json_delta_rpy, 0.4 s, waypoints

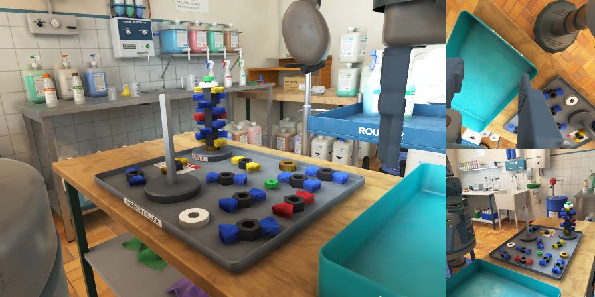R 344 -337 210, 0 0 -100, 0 100 0, 90. Camera 15 -298 303, 87 41 -28, 41 -91 -4

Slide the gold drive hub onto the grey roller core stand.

{"arm": {"position": {"x": 54.7, "y": 24.6, "z": -20.0}, "rotation": {"roll": -6.2, "pitch": -2.6, "yaw": 0.6}, "grip": 0.69}}
